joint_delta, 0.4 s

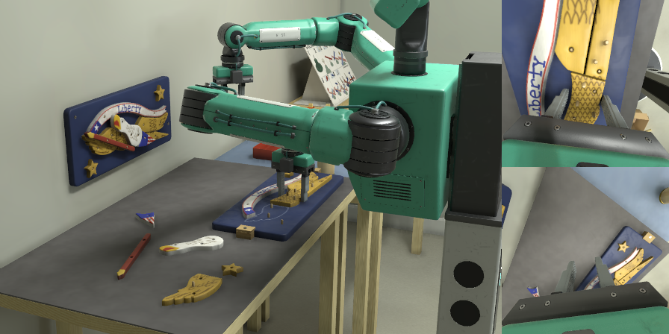R joints 115 46 -108 93 -73 90 92, 619 -284 231, -1 0 -100, -75 -67 0, 36. L joints 94 -4 -105 104 90 -74 8, 380 -148 33, 0 0 -100, -98 18 0, 61. Torso joints 608. Base. Camera -252 1619 715, 37 -88 -31, -92 -39 0

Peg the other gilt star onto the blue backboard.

R500500500501500500501500 L522513529515527478492500 B500500500
